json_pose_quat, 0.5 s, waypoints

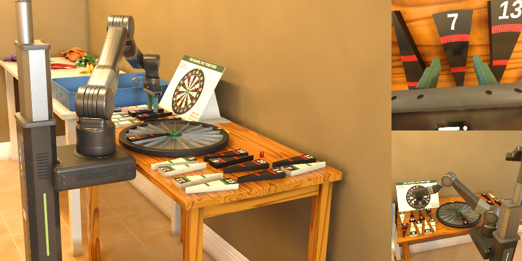R 510 509 49, 0 0 -100, -1 100 0, 55. Base. Camera -553 -1919 700, 45 85 -28, 88 -47 2
{"arm": {"position": [0.510, 0.509, 0.049], "rotation": [0.001, -0.007, 1.000, -0.001], "gripper": 0.055}, "base": [0.000, 0.000, 0.000]}

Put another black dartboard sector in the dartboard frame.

{"arm": {"position": [0.510, 0.510, 0.027], "rotation": [0.002, -0.007, 1.000, 0.001]}}
